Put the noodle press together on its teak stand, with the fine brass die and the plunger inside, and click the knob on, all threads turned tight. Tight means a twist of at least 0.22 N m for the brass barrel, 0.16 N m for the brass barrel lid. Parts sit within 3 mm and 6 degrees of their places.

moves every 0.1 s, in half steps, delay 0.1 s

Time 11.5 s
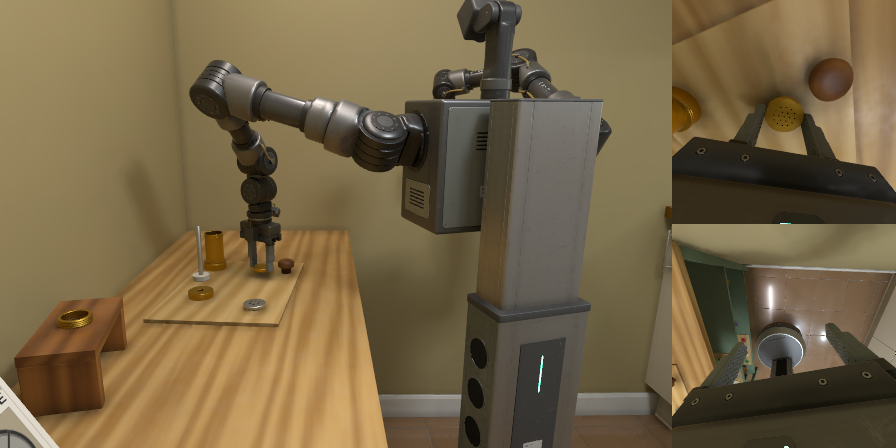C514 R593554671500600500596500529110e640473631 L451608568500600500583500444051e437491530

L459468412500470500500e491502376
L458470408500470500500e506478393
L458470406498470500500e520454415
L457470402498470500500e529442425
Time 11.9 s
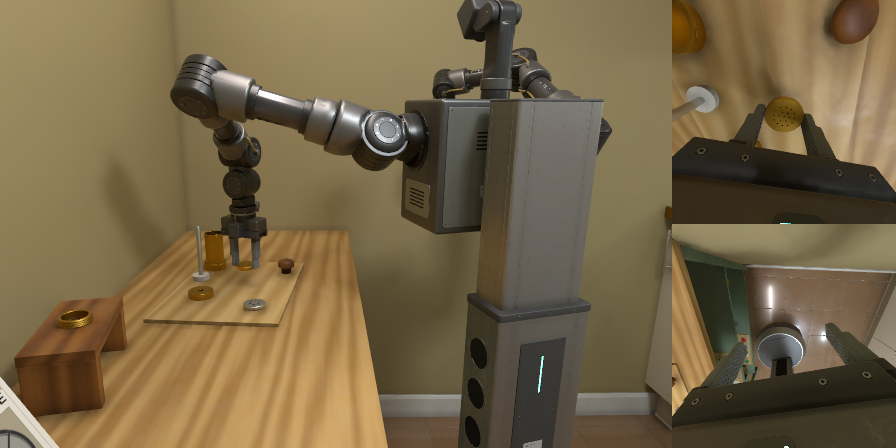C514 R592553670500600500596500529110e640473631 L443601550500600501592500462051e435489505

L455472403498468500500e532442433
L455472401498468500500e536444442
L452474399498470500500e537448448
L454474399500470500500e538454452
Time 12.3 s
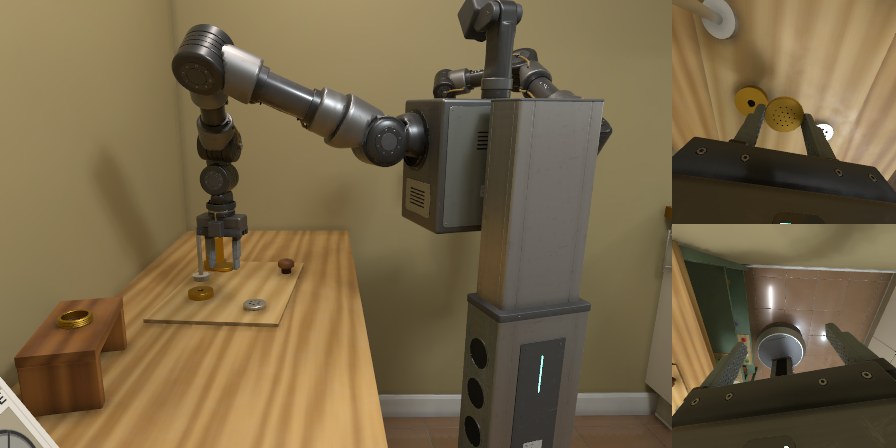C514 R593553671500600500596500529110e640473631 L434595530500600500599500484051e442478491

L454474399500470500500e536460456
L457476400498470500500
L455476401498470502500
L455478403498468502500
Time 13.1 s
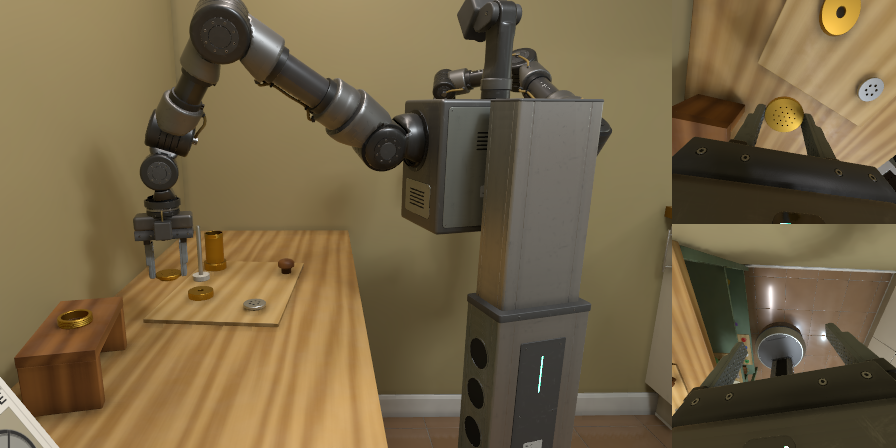C514 R593553670500600500596500529110e640473631 L415586489500600501596500528051e454467474

L455478401500470500500
L455480401500470502500
L455482401498470502500
L455484401498470500500
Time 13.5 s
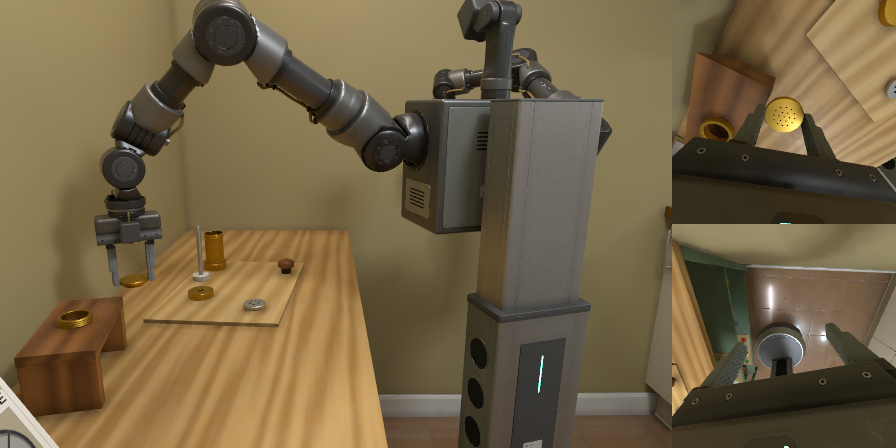C514 R593553671500600500596500529110e640473631 L406582468500600501588500548051e456469468

L455486401498470500500
L458490410500478500500
L463494422500488500500
L473506446
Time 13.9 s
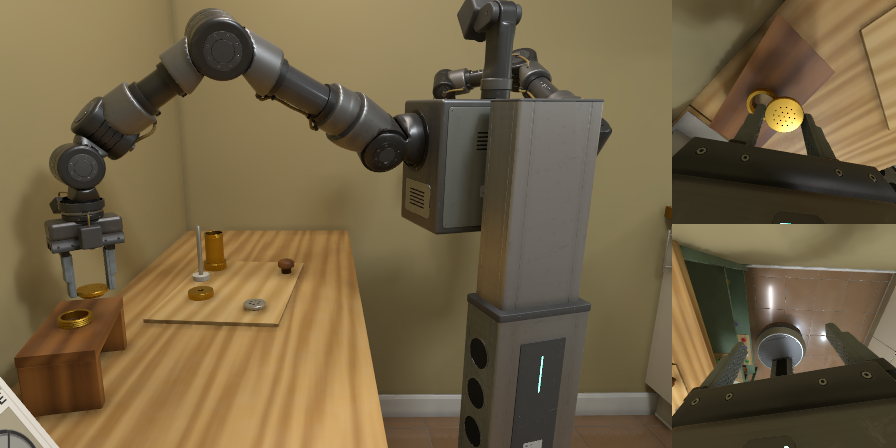C514 R593553671500600500596500529110e640473631 L396579448500600500576500564051e454476464

L489520474
L499522494
L500510500
hold
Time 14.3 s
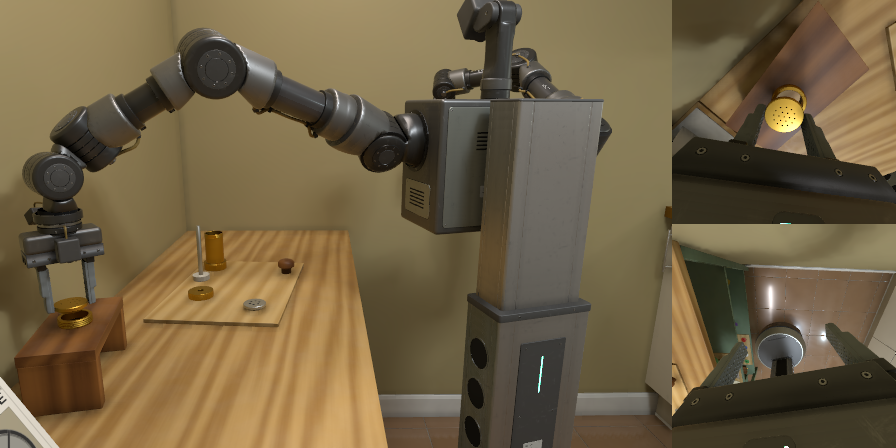C514 R593553670500600500596500529110e640473631 L393582440500600500575500566051e451483463

hold
hold
hold
L501498504
L502500510
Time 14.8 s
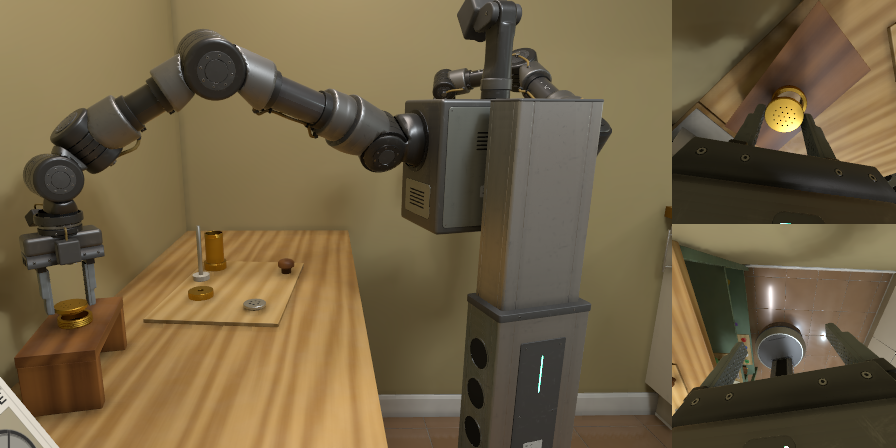C514 R593553670500600500596500529110e640473631 L393583441500600500575500566051e451483463

L500500512
L500500510
hold
hold
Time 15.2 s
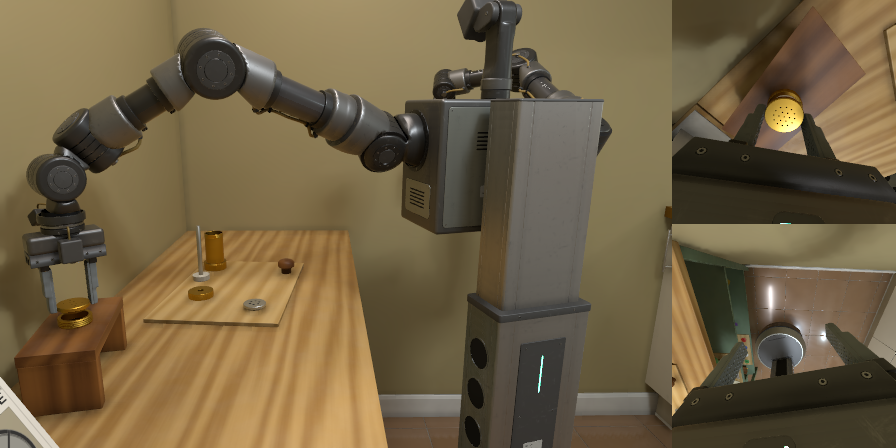C514 R593553671500600500596500529110e640473631 L393583443500600500575500566051e451483464

hold
L500502500
L500508500
L500512502
L500512500
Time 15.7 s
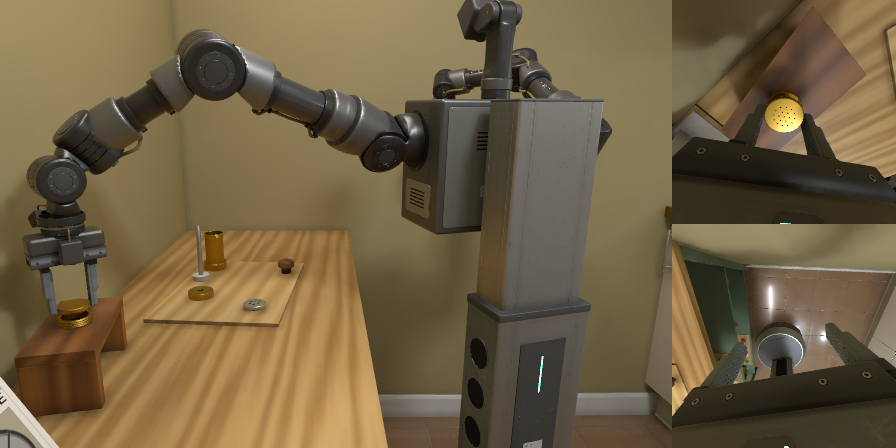C514 R593553671500600500596500529110e640473631 L392584443500600500575500566051e450483464

L502512500
L502510500
hold
L500500500
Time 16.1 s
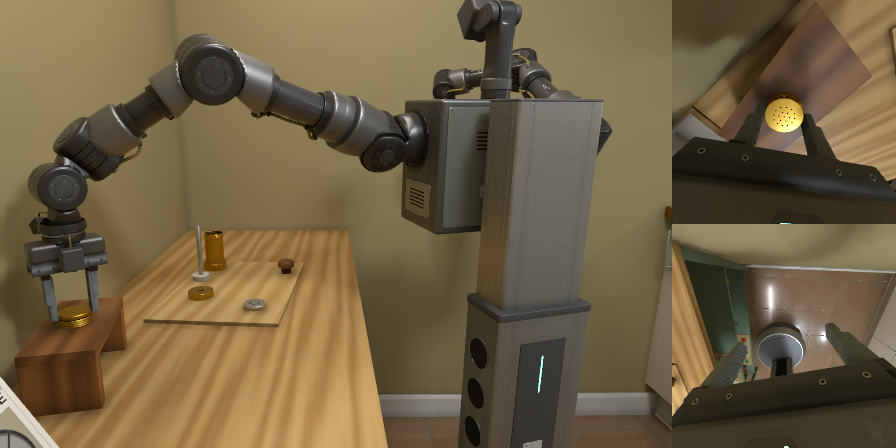C514 R593553670500600500596500529110e640473631 L392587443500600500575500566051e450485463

hold
hold
L500502500500500500513
hold
hold
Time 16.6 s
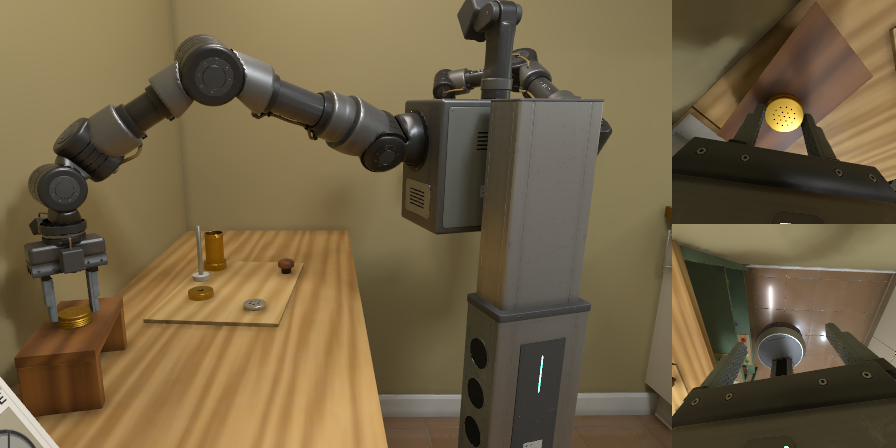C514 R593553671500600500596500529110e640473631 L392587443500600500575500566059e450485463

hold
L500488502500500500516
L503470506500502500500
L506456521
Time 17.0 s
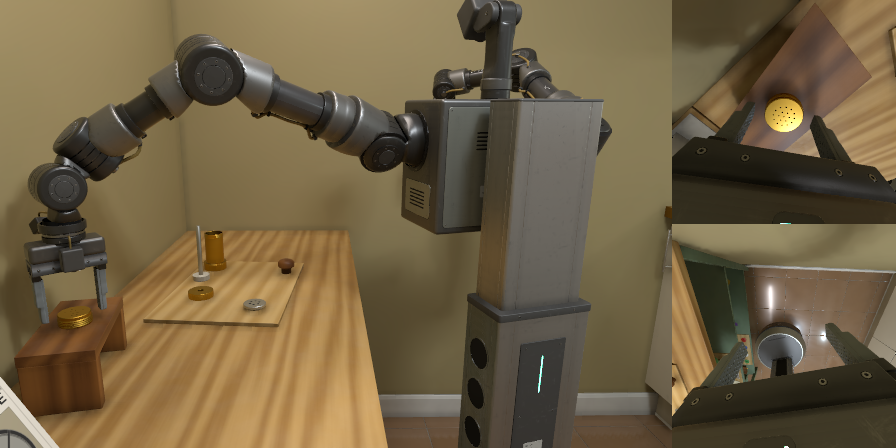C514 R593553670500600500596500529110e640473631 L392586443500600500575500566080e450485463

L510452551500504500500
L515456579e514442530
L516464597500504500500
L518470605
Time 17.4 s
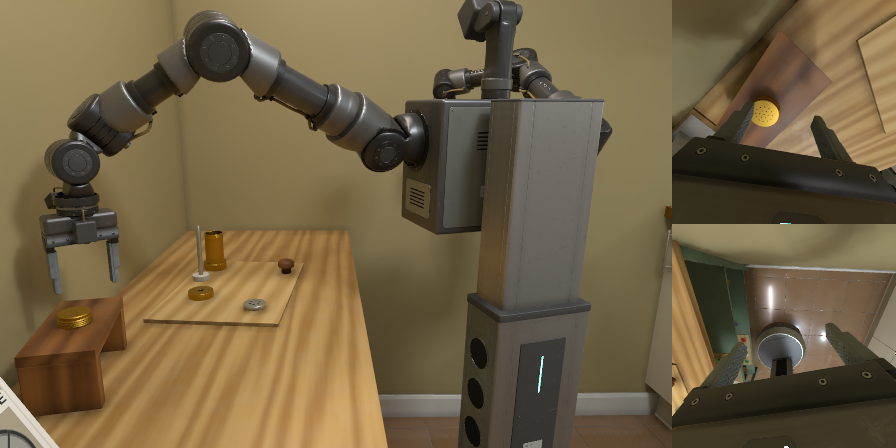C514 R593553670500600500596500529110e640473631 L395576455500600500577500564080e452475467

L518476606502502500500
L518480606502502500500
L518482606500504500500
L518484606
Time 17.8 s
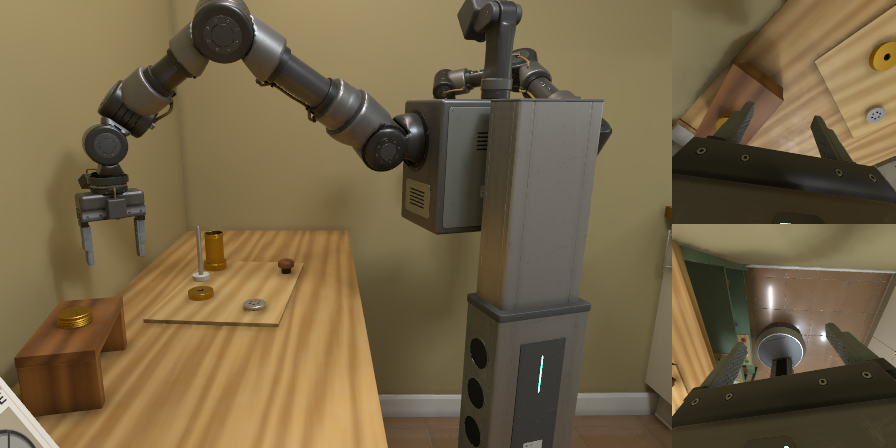C514 R593553670500600500596500529110e640473631 L398572477500600500578500562080e455467473

L519486608502504500500e497480537
L519490608
L520490606500502498500
L519492608500502498500
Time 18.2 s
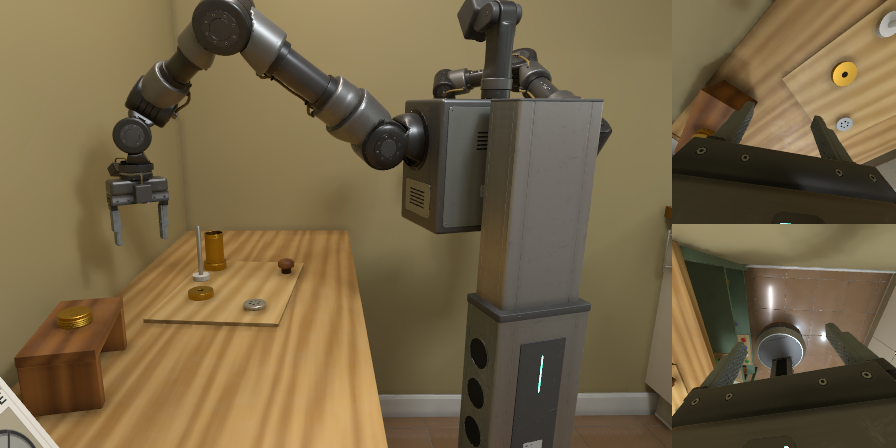C514 R593553671500600500596500529110e640473631 L402569500500600500580500561080e454463481

L519494610502504500500
L519496608502504500500
L519496608e486500556
L518496606500502500500
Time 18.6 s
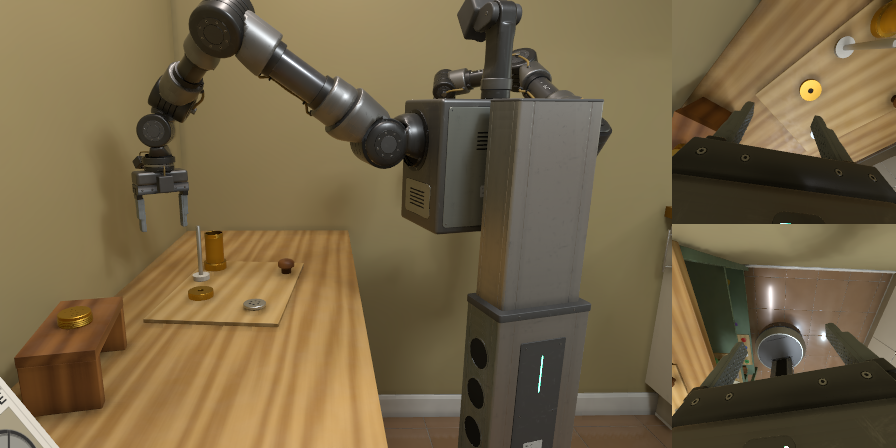C514 R593553671500600500596500529110e640473631 L406568522500600500581500559080e451462490

L519498608500504500500
L519500610
L519504608502502500500
L518506606502504500500e494508576
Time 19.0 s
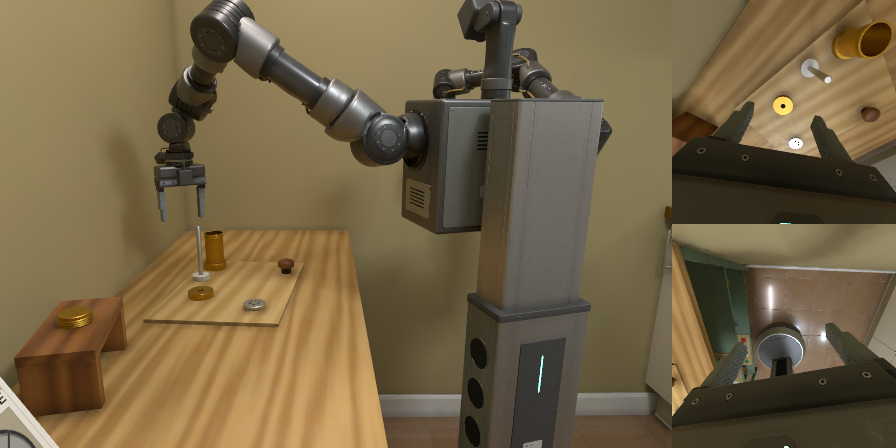C514 R593553671500600500596500529110e640473631 L409568545500600499582500557080e448463504

L518510606e498508584
L519514608e500512587
L521518608502504500500
L517528601
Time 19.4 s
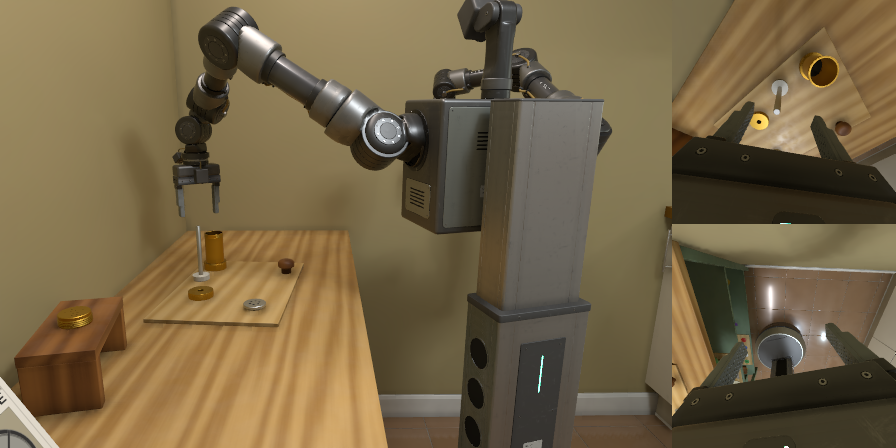C514 R593553671500600500596500529110e640473631 L413570568500600499583500556080e447465522

L515540589
L510548563
L504546534
L500534510
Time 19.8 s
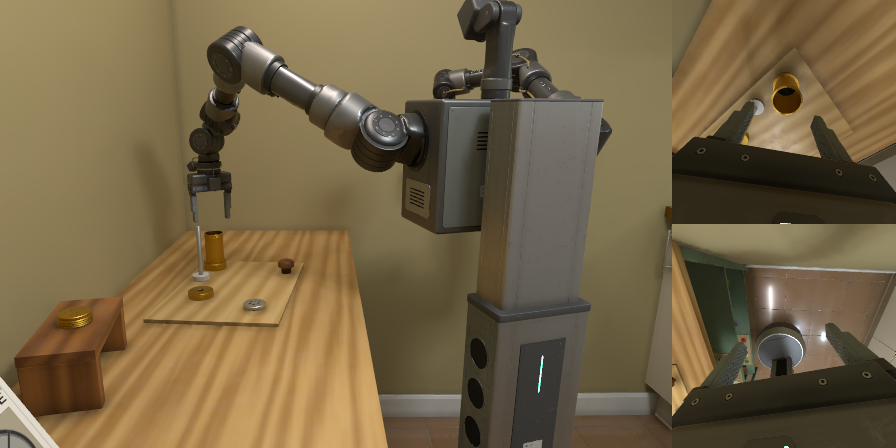C514 R593554671500600500596500529110e640473631 L416579584501600500584500555080e447472538

L500516500
hold
hold
hold
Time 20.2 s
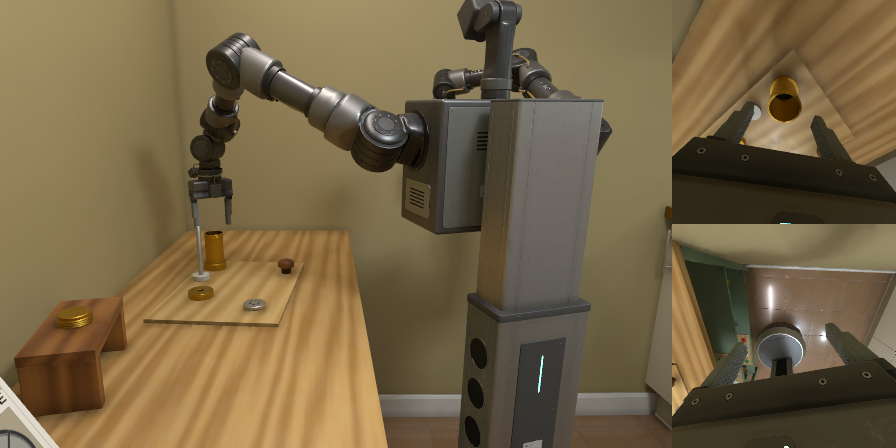C514 R593553670500600500596500529110e640473631 L416582585500600500584500555080e446475540

hold
L500520500500500500487
L502540500
L500560500
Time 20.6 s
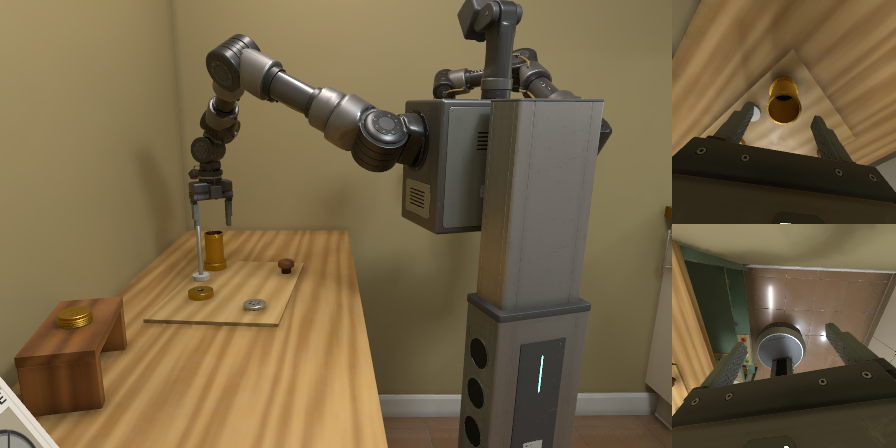C514 R593553670500600500596500529110e640473631 L416585585500600500584500555079e446476540

L500566502
L500556500
L500536500
L502516500500500502500
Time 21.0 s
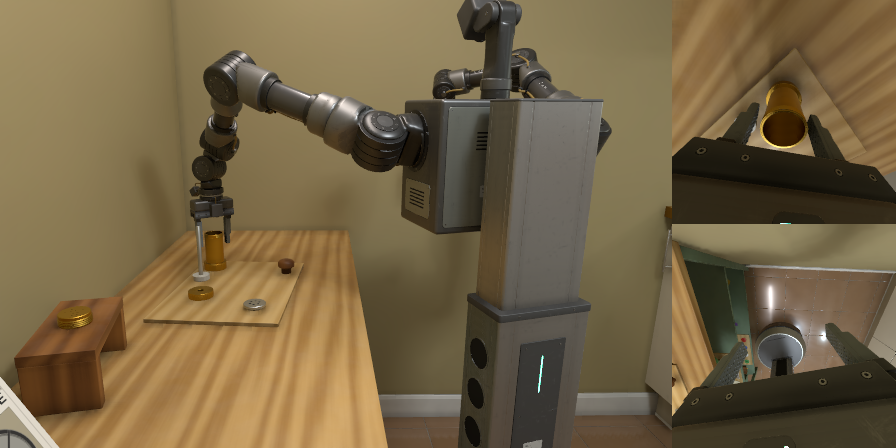C514 R593553671500600500596500529110e640473631 L416597585501600500584500555067e443484543

hold
hold
L500498500500500500460
L498500498500500500460
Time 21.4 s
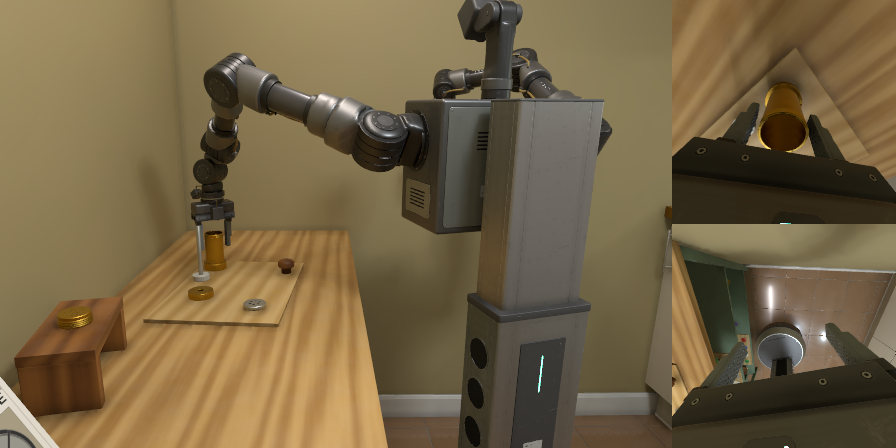C514 R593553671500600500596500529110e640473631 L416598585500600500584500555067e443486544

L500500498500500500460
L500500500500500500460
L500496500500500500490
L500476500500500500490
L500448500500498500490e513462491
